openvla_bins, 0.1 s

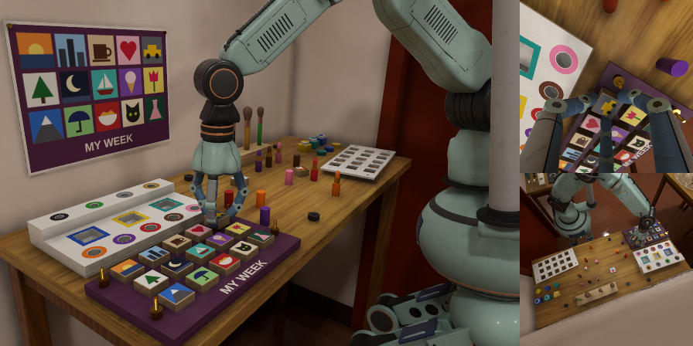R -84 79 755, -5 95 32, 82 22 -52, 36, tips 0 -23 146, 24 13 146, -24 13 146. Base. Camera 370, 4 -94 -33

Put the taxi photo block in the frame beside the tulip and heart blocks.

128 129 128 128 128 128 38 128 128 128 128 128 128 128 128 128 128 128 128
